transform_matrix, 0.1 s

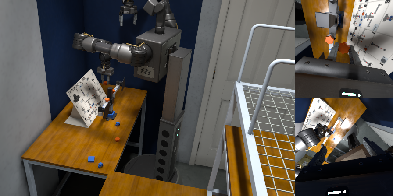R 330 -81 1481, 0 0 -100, -40 -92 0, 110. L 412 84 1056, 0 1 -100, 99 16 0, 32. Base. Camera -619 1626 2013, 35 -79 -50, -89 -44 7
right matrix: 0.915 -0.403 0.000 0.330 -0.403 -0.915 0.003 -0.081 -0.001 -0.003 -1.000 1.481; gripper: 0.110
left matrix: -0.160 0.987 -0.001 0.412 0.987 0.160 0.006 0.084 0.006 0.000 -1.000 1.056; gripper: 0.032
base: 0.000 0.000 0.000

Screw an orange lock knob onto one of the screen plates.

right matrix: 0.915 -0.403 0.001 0.330 -0.403 -0.915 0.003 -0.081 -0.001 -0.003 -1.000 1.481
left matrix: -0.212 0.977 0.003 0.405 0.977 0.212 -0.002 0.012 -0.002 0.003 -1.000 1.058; gripper: 0.000
